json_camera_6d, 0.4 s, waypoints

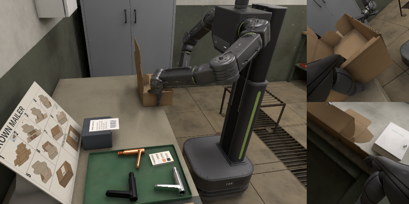R 44 -107 1523, -72 69 -7, -48 -57 -66, 81, tips 13 -31 89, 18 110 90, 3 111 91, -11 111 88, -26 105 70. L 21 8 1142, 1 89 45, 22 43 -88, 5, tips 14 -29 105, 17 -46 104, 4 -47 105, -10 -49 102, -24 -47 92. Base. Camera 1398, 2 -86 -51
{"right": {"position": [0.044, -0.107, 1.523], "rotation": [0.497, 0.444, -0.745, -0.484, -0.571, -0.663], "gripper": 0.081, "thumb": [0.013, -0.031, 0.089], "index": [0.018, 0.110, 0.090], "middle": [0.003, 0.111, 0.091], "ring": [-0.011, 0.111, 0.088], "little": [-0.026, 0.105, 0.070]}, "left": {"position": [0.021, 0.008, 1.142], "rotation": [0.976, -0.108, 0.187, 0.215, 0.434, -0.875], "gripper": 0.005, "thumb": [0.014, -0.029, 0.105], "index": [0.017, -0.046, 0.104], "middle": [0.004, -0.047, 0.105], "ring": [-0.010, -0.049, 0.102], "little": [-0.024, -0.047, 0.092]}, "base": [0.000, 0.000, 0.000]}

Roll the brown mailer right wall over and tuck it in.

{"right": {"position": [0.038, -0.162, 1.488], "rotation": [0.508, 0.440, -0.740, -0.514, -0.536, -0.670], "gripper": 0.081, "thumb": [0.013, -0.018, 0.099], "index": [0.018, 0.094, 0.102], "middle": [0.003, 0.095, 0.103], "ring": [-0.011, 0.096, 0.099], "little": [-0.024, 0.095, 0.080]}, "left": {"position": [0.023, 0.020, 1.147], "rotation": [0.973, -0.148, 0.176, 0.224, 0.429, -0.875], "gripper": 0.000, "thumb": [0.014, -0.045, 0.099], "index": [0.017, -0.043, 0.103], "middle": [0.004, -0.046, 0.104], "ring": [-0.010, -0.049, 0.101], "little": [-0.023, -0.044, 0.092]}, "base": [0.000, 0.000, 0.000]}
